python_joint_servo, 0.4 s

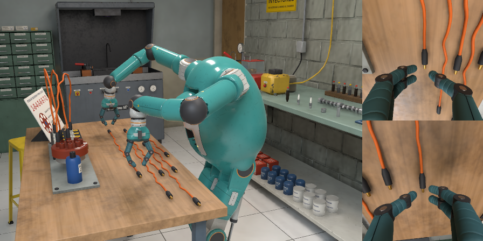R joints 101 95 -116 98 94 -58 22, 420 -516 62, 5 -14 -99, 100 -1 6, 23, tips 0 -20 146, 12 20 146, -12 19 147. L joints 76 58 -66 114 76 -93 67, 426 191 65, 6 12 -99, -99 9 -5, 23, tips 0 21 145, 12 -19 146, -12 -20 146. Torso joints 472. Base. Camera 754 1583 595, -33 -91 -25, -94 35 -1
right.servo_j([1.766, 1.653, -2.031, 1.718, 1.643, -1.014, 0.390])
right.gripper.move(0.023)
right.move_thumb(0.000, -0.020, 0.146)
right.move_index(0.012, 0.020, 0.146)
right.move_middle(-0.012, 0.019, 0.147)
left.servo_j([1.323, 1.017, -1.158, 1.995, 1.320, -1.616, 1.162])
left.gripper.move(0.023)
left.move_thumb(0.000, 0.021, 0.145)
left.move_index(0.012, -0.019, 0.146)
left.move_middle(-0.012, -0.020, 0.146)
torso.move(0.472)
base.move(0.000, 0.000, 0.000)

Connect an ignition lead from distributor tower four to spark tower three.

right.servo_j([1.705, 1.600, -2.036, 1.714, 1.613, -0.945, 0.438])
right.gripper.move(0.026)
right.move_thumb(0.000, -0.022, 0.146)
right.move_index(0.012, 0.021, 0.146)
right.move_middle(-0.012, 0.021, 0.147)
left.servo_j([1.283, 0.942, -1.191, 1.963, 1.252, -1.599, 1.270])
left.gripper.move(0.026)
left.move_thumb(0.000, 0.022, 0.145)
left.move_index(0.012, -0.021, 0.146)
left.move_middle(-0.012, -0.021, 0.146)
